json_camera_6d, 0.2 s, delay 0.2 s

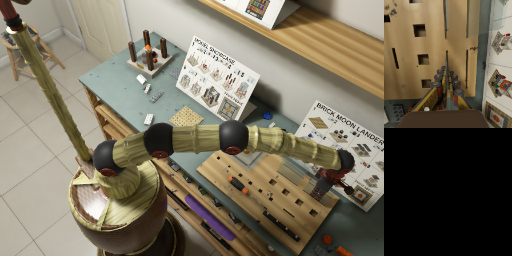R 522 279 1327, 1 59 81, 69 -59 42, 2. Base. Camera 1298, -1 -59 -81
{"arm": {"position": [0.522, 0.279, 1.327], "rotation": [-0.723, -0.557, 0.409, 0.691, -0.589, 0.419], "gripper": 0.002}, "base": [0.000, 0.000, 0.000]}

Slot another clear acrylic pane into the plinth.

{"arm": {"position": [0.512, 0.255, 1.296], "rotation": [-0.735, -0.548, 0.399, 0.678, -0.597, 0.428], "gripper": 0.000}, "base": [0.000, 0.000, 0.000]}
